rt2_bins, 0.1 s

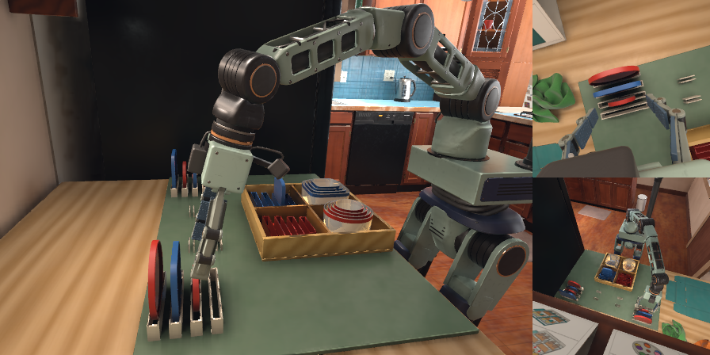R 716 286 117, 26 -1 -97, 0 -100 1, 103. Base. Camera 718 786 408, -20 -93 -32, -98 19 4

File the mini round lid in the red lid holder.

0 128 128 127 128 128 128 64 128 128 128
